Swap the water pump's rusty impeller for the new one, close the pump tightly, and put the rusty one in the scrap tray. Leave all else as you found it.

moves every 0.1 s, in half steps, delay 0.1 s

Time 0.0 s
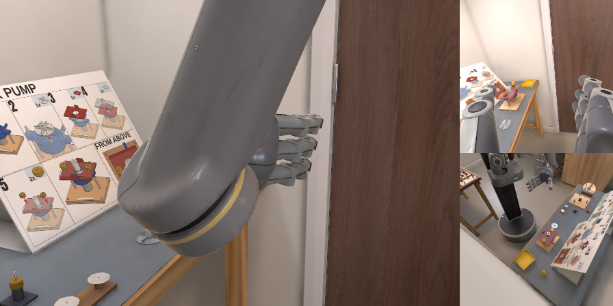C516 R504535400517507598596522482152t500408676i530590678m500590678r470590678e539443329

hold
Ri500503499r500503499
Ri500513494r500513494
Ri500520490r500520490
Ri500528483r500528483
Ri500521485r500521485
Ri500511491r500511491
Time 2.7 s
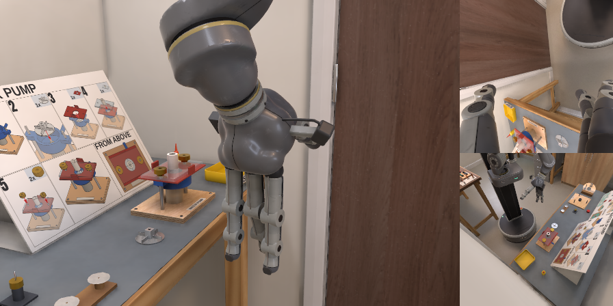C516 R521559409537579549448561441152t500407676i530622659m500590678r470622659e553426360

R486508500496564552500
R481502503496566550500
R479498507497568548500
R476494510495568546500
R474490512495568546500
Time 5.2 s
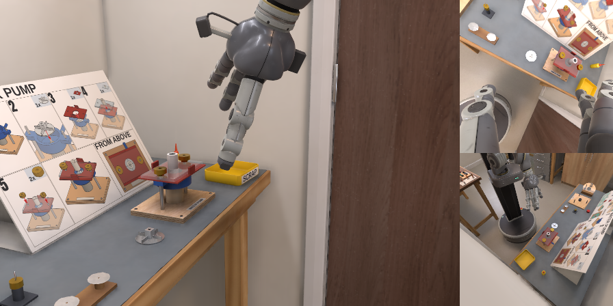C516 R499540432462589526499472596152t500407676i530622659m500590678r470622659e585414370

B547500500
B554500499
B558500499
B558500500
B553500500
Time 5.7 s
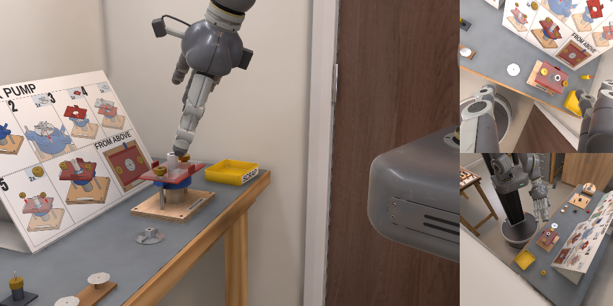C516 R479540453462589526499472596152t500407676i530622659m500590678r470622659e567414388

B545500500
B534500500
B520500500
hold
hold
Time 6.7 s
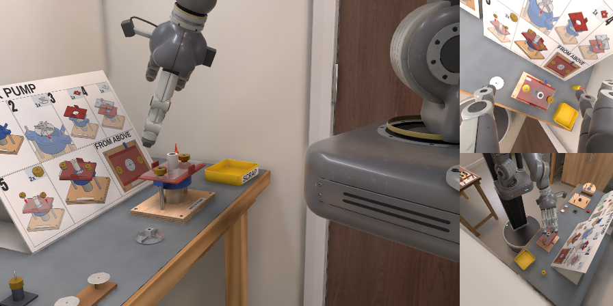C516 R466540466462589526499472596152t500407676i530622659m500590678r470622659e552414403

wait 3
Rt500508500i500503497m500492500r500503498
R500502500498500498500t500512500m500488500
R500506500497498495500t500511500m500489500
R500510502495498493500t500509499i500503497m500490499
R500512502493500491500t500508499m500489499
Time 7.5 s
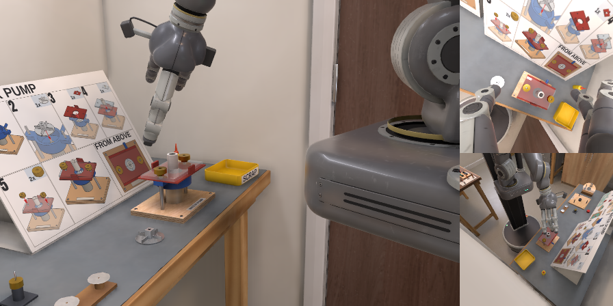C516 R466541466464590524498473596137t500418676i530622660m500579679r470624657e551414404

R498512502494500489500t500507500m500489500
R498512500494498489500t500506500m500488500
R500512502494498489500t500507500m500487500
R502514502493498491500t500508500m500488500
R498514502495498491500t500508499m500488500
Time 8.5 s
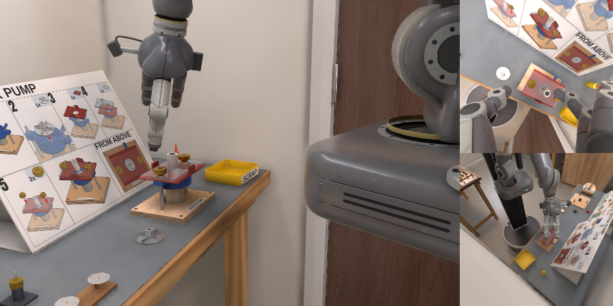C516 R466548466481597512492486599079t500440676i530621660m500543678r470625657e537418408

R500514502494498489500t500510500m500489500
R500512502493498491500t500512500m500495500
R500512500493500491500t500512500m500496500
R498514502494500489500t500512500
R498516502494498489500t500512500m500498500
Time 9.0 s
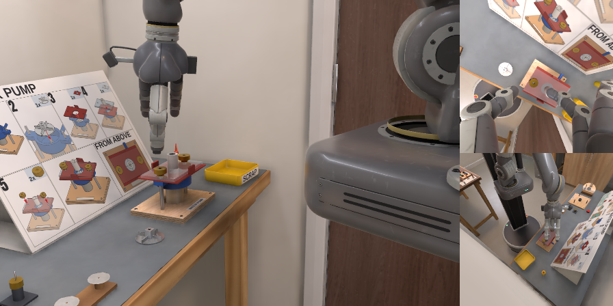C516 R466552466492600505489494599049t500457676i530621660m500530678r470625657e528422411

R500514502493498491500t500504500
R502514502495498493500t500507498i500502498m500487496r500497503
R500518500497498493500t500504500i500504496m500499500r500501500
R498518500497500495500t500505500i500504496m500502501
R498514500t500501500m500503501r500501499
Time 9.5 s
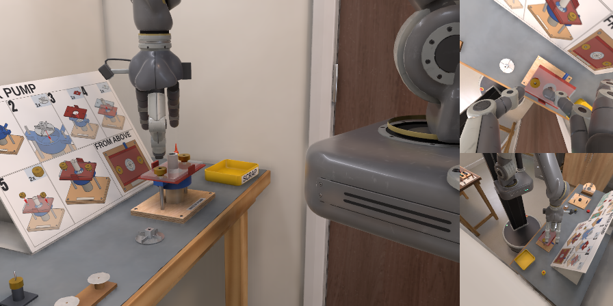C516 R466556467499600501487499599032t500466675i530620661m500522676r470624658e523425413

R502508500t500502501i500503497m500503501
R502504500t500502500
Ri500503497r500502498
Rt500501500i500503497m500501500
Ri500503497
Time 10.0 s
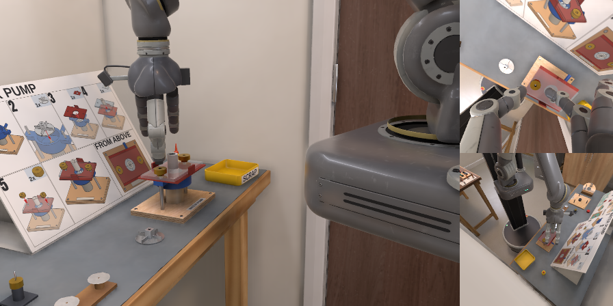C516 R466559467500600500488500599034t500469676i530618662m500528678r470623659e521426414

Ri500503497
Ri500503497
Ri500504496
hold
Ri500506495
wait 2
R500506500i500505496
R500512500i500505496
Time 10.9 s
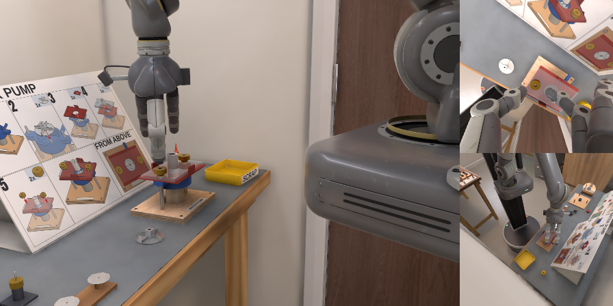C516 R466559467500600500488500599035t500470676i530618663m500528678r470623659e521427414

R500520500i500505496
R500524500i500504496
R500524500i500503497
R500520500
R502516500
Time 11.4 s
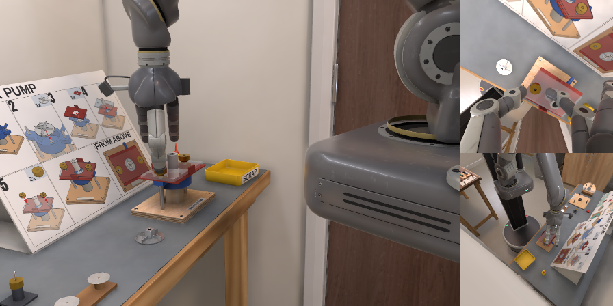C516 R465564467500600500488500599035t500470676i530623658m500528678r470623659e518428416

R500512500
R500508500
R500504500
hold
hold
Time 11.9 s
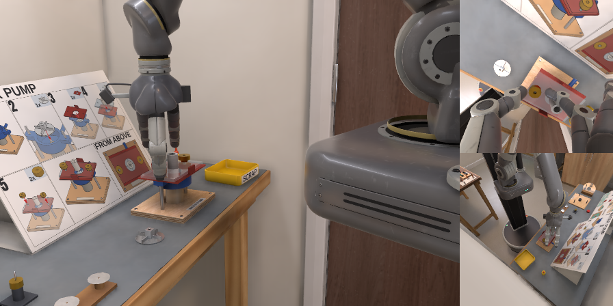C516 R466567467500600500488500599034t500470676i530625657m500528678r470623659e517429416

R500500500t500505500m500495500r500502498
R500496500500498500500
Rt500505500
R500498500500498500500t500505500m500495500
R500500500500496500500t500501500m500495500
R500500500500486500500t500499500
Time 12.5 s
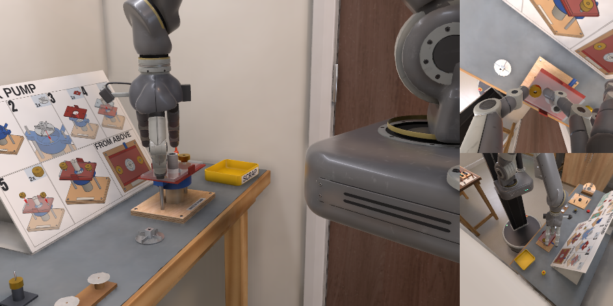C516 R466566467500600500486500599024t500474676i530625657m500522678r470622660e517429416

R500500500500448500500t500499500m500495500
R500500500500410500500t500504499i500499501m500496499r500502498
R500500500500392500500t500509497i500494505m500490496r500499500
R500500500500390500500t500514496i500493506m500484493r500495504
R500500500500390500500t500512496i500492506m500483493r500493506
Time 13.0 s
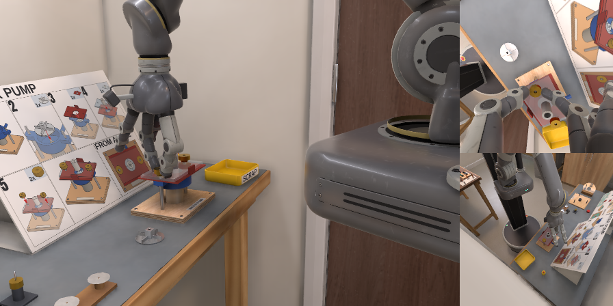C516 R466566466500600500425500566019t500476676i530621660m500519678r470619662e521428422

R500498500500390500500i500492506r500494504
R500498500500390500500i500492506r500495503
R500500500500390500500i500492505r500496503
R500500500500390500500i500492505r500492505
R502498500500398500500i500492505r500493504
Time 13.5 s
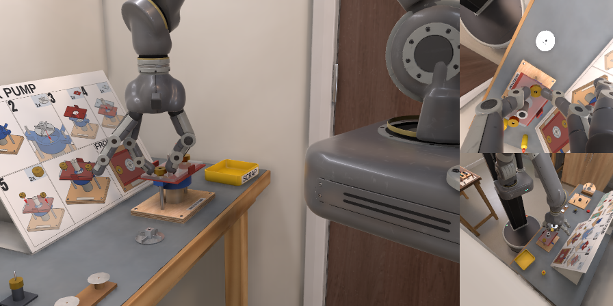C516 R465566466500600500406500467018t500477675i530609669m500519678r470610669e526428429

R502500500500438500500i500492505r500497501
Ri500492505m500483493r500497501
Ri500493503r500495502
Rr500493503
R502498500500500500500i500497501r500494503
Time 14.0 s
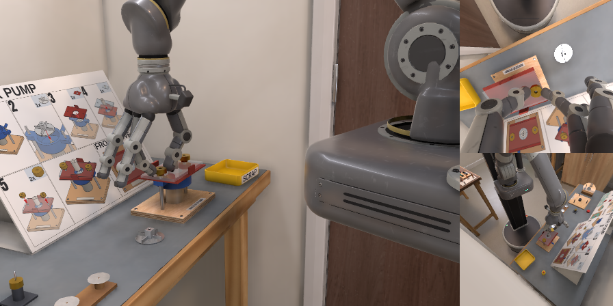C516 R465566466500600500425500434018t500477675i530599675m500519678r470602673e528428431

hold
hold
Rt500508497i500499501m500487495r500499501
R500500502500508500500t500503499i500499500m500495498r500500499
R500500502500538500500t500499500i500500499m500501500r500501499
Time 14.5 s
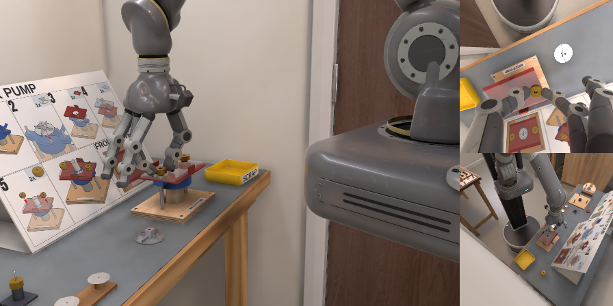C516 R465566466500600500424500435018t500477675i530596676m500519678r470596676e528428431

R500500500500570500500t500498500i500501499m500502500
R500500500500592500500t500496500m500502500e480500473
R500500500500602500500i500501500m500502500
R500498500500600500500t500497500
R502498500500590500500i500502500m500502500r500502499
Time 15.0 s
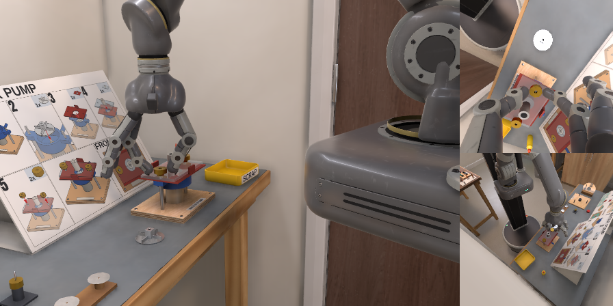C516 R465566466500600500400500505026t500473675i530597675m500523678r470597675e524428426

R509500495500556500500t500499500i500513493m500502500r500513493
R514500486i500517490m500502500r500517490
R514500478i500516490r500516490
R511500471i500513491r500512492
R509502469r500508495
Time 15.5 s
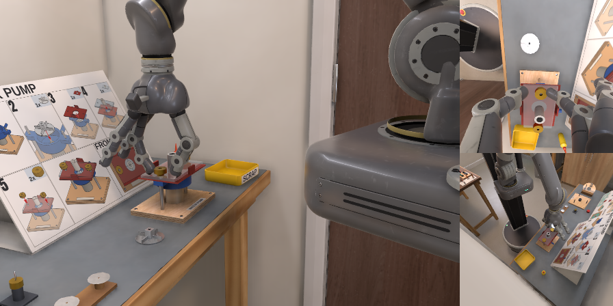C516 R468566463500600500408500538035t500472676i530614665m500531679r470614665e524427422

R502502472m500493498r500505497
R462500500m500492498
R425500527i500501499r500500499
R449502530i500503497m500500501r500502498
R497500522i500504497m500502500r500505496
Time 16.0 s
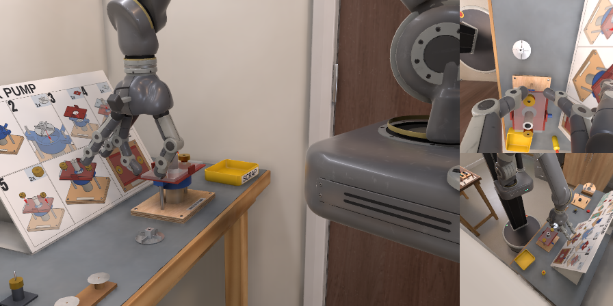C516 R458567463501600500407501538029t500471676i530620661m500524678r470618663e519430423

R525496520t500501500m500502500r500505496
R530500529m500501500r500505496
R520500538t500503500
R510500538
R503500535t500507499
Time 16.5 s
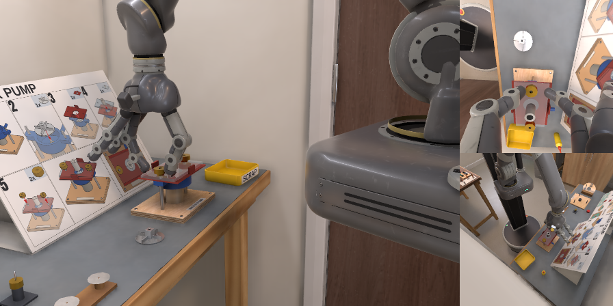C516 R464566468500600500408500538035t500467677i530624658m500526678r470623659e521430424

R506500527t500508498r500502498
R529500507t500508498
R551498484t500505499
R534498475t500499500i500500499r500503497
R500500476i500501499
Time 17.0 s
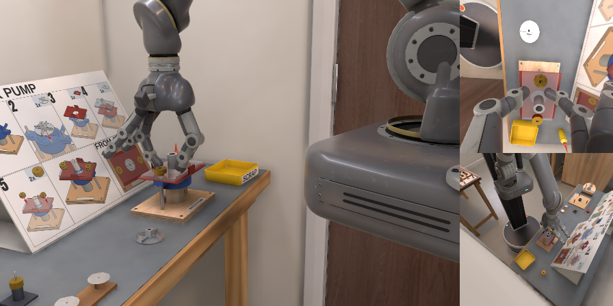C516 R471566470500600500407500538027t500475675i530624658m500526678r470622659e524428425

R482502475i500502498
R482500471i500503497r500504496
R493500467i500504497
R501500466m500496499
R507500467i500502498m500494498
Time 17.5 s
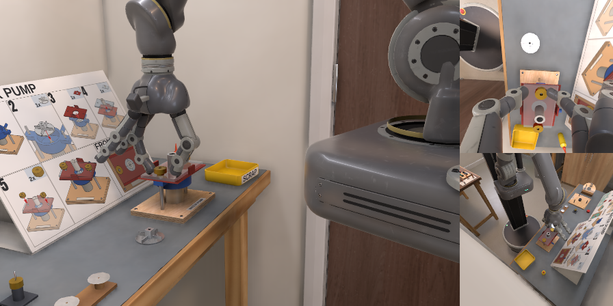C516 R468566462500600501407500538034t500473675i530624658m500531679r470622659e524427421

R502500474m500492498
R462500500m500492498
R427502527m500496499
R449502530m500501500
R497500522m500502501
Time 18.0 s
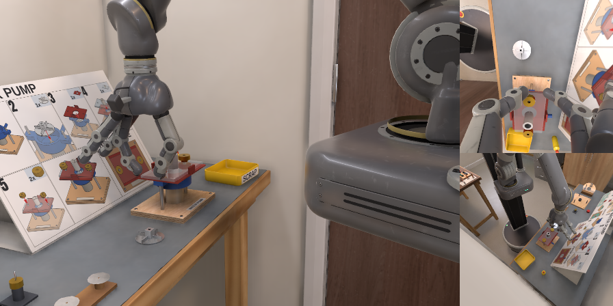C516 R458567463501600500407501538028t500472676i530624657m500523677r470622659e519430423

R525496522
R530498529
R520500538t500502500
R510500540t500505499
R504498537t500507499
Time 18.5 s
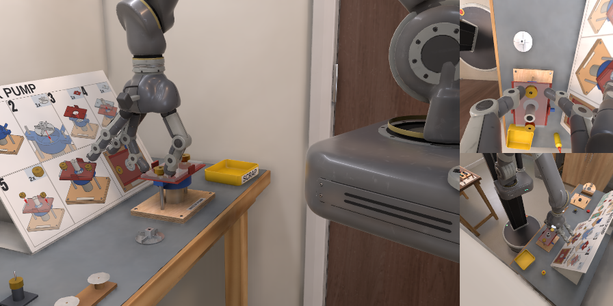C516 R464566469500600500408500538035t500467677i530624657m500525678r470622659e521430425

R506498527t500508498
R529498507t500508498
R551500484
R534498475t500501500
R502500476t500498501
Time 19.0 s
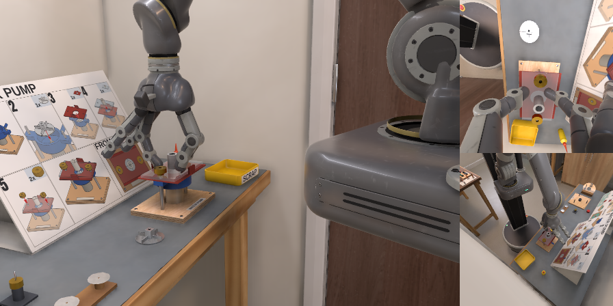C516 R471566469500600500407500538027t500475675i530624657m500525678r470622659e525427425

R482502475
R482502471
R493500467
R501500466t500499500m500496499
R507500467
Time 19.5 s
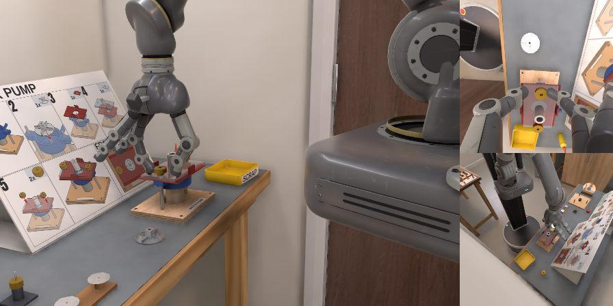C516 R468566462500600500407500538034t500473676i530624657m500531679r470622659e524427422

R502500474m500493498
R462500500m500492498
R425502527m500496499
R439502525m500501500
hold
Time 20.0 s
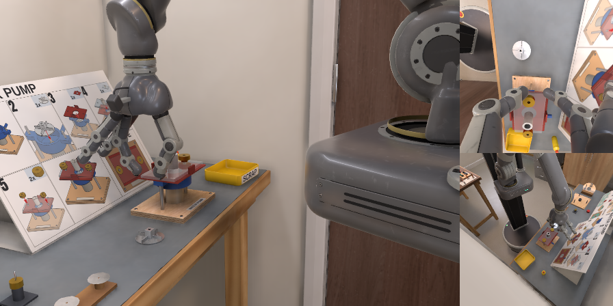C516 R458566463500600500407500538027t500472676i530624657m500523677r470622659e520429422

R502496500
hold
hold
hold
R511498508
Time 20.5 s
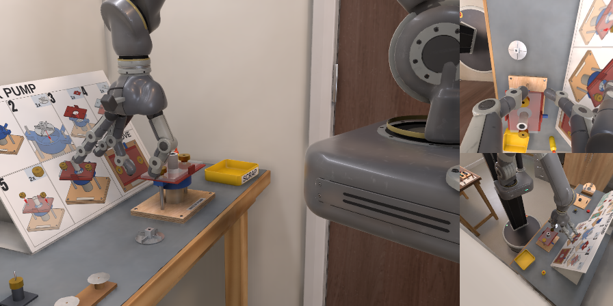C516 R457566463500600500407500538029t500472676i530624657m500525678r470622659e519430423

R520500515
R527500520
R528500529
R520500538
R508500540t500504499
